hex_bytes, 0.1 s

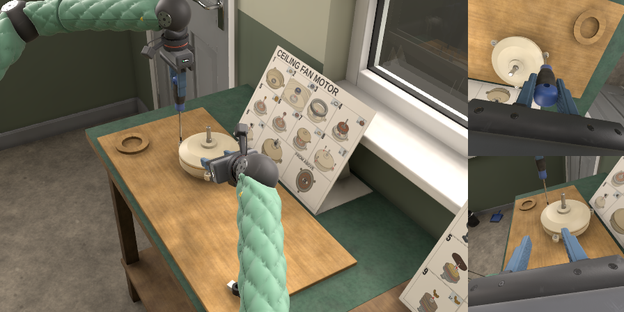R -44 772 1031, -43 41 80, 88 0 48, 52. L -149 707 1257, 0 100 0, -49 0 87, 32. Base. Camera 936, 0 60 80, 100 0 0

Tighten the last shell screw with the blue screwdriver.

8008008008008008008767FC80C7FD7FE80056FCA8800800800
